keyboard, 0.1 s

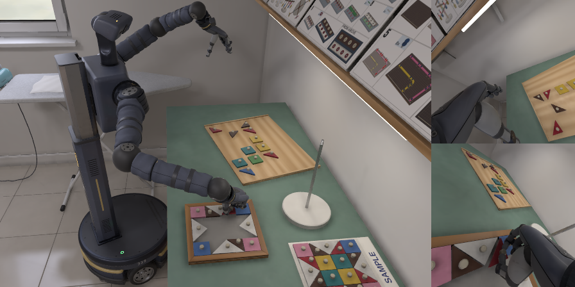R 80 888 886, 2 100 3, 60 -4 80, 3, tips 18 34 106, 18 58 108, 7 45 63, -10 42 56, -22 42 51. L 29 522 1547, 0 100 0, -87 0 -49, 96, tips 15 12 123, 21 -106 124, 4 -106 125, -13 -107 122, -28 -104 102. Base. Camera 1740, 1 56 83, 100 -2 0

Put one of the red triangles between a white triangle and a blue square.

R> f1 x3
